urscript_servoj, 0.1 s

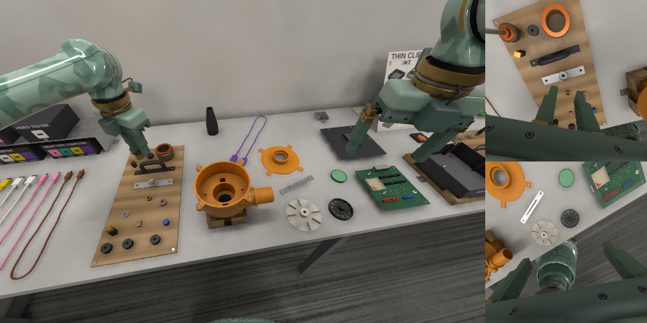R joints 132 60 -103 119 150 -118 108, 419 -267 1057, 0 0 -100, -17 -98 0, 110. L joints 98 49 -81 94 130 -119 63, 534 279 952, -2 -1 -100, -37 -93 1, 27. Torso joints 261. Base. Head 0 48. Camera 178 0 1293, 67 0 -74, 0 -100 0
servoj([2.3117, 1.0399, -1.7907, 2.0802, 2.6248, -2.0525, 1.8908]) # right
rq_move(0) # right
servoj([1.7026, 0.8634, -1.4188, 1.6429, 2.2672, -2.0838, 1.1039]) # left
rq_move(193) # left
set_torso([0.261])
set_base([0.000, 0.000, 0.0000])
set_head([-0.0008, 0.8361])

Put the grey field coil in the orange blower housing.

servoj([2.3105, 1.0400, -1.7908, 2.0791, 2.6247, -2.0521, 1.8894]) # right
servoj([1.6148, 0.7423, -1.3640, 1.4130, 2.1384, -2.0468, 0.8380]) # left
rq_move(210) # left
set_base([0.000, 0.000, -0.0001])
